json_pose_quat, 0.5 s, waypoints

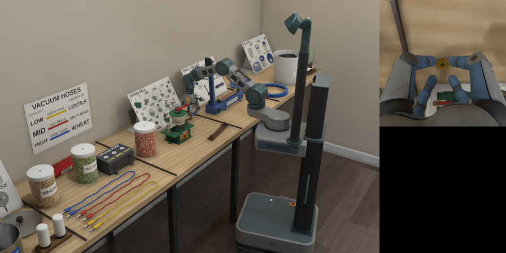R 686 -168 43, 0 0 -100, 89 46 0, 43, tips 0 -31 158, 31 0 158, 0 30 157, -30 0 157. Base. Camera -208 2337 1280, 30 -84 -45, -94 -33 -1
{"arm": {"position": [0.686, -0.168, 0.043], "rotation": [0.001, -0.519, -0.855, -0.001], "gripper": 0.043, "thumb": [0.000, -0.031, 0.158], "index": [0.031, 0.000, 0.158], "middle": [0.000, 0.030, 0.157], "ring": [-0.030, 0.000, 0.157]}, "base": [0.000, 0.000, 0.000]}

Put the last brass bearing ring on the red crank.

{"arm": {"position": [0.687, -0.168, 0.013], "thumb": [0.000, -0.031, 0.157], "middle": [0.000, 0.031, 0.157], "ring": [-0.031, 0.000, 0.157]}}
